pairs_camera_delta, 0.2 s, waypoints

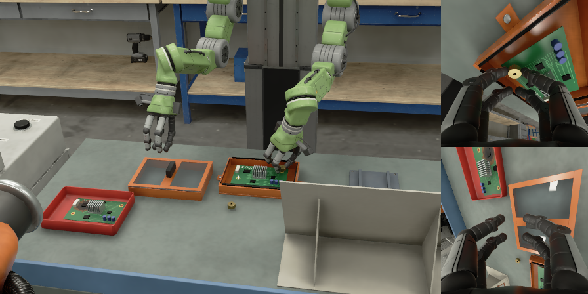R -182 -1 1574, -15 99 8, 30 -3 95, 29, tips 19 -23 147, 18 22 146, -18 22 146, -18 -22 146. L 174 49 1637, -17 69 70, -76 36 -53, 18, tips 18 17 147, 18 -17 147, -18 -10 144, -18 9 144. Base. Camera 917, -5 -86 -50

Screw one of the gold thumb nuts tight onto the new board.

R: position x=+0 y=+0 z=+0 grip=+1 thumb thumb_x=+0 thumb_y=+1 thumb_z=+0 index index_x=+0 index_y=+0 index_z=+0 middle middle_x=+0 middle_y=+0 middle_z=+0 ring ring_x=+0 ring_y=+0 ring_z=+0 | L: position x=+0 y=-2 z=+0 rotation rx=+0.1 ry=-0.1 rz=+0.0 grip=+3 thumb thumb_x=+0 thumb_y=+2 thumb_z=+0 index index_x=+0 index_y=-2 index_z=+0 middle middle_x=+0 middle_y=-2 middle_z=+0 ring ring_x=+0 ring_y=+2 ring_z=+0 | base forward=+0 left=+0 turn_left=+0.0
